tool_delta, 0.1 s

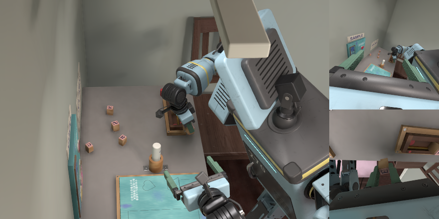R 161 1458 1502, 35 93 13, -39 2 92, 27. L 107 1022 897, -36 18 92, 92 -8 38, 110. Base. Camera 1550, 3 67 74, 100 -4 0

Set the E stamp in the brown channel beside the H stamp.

R496535491485499463491 L500500500 B500500500
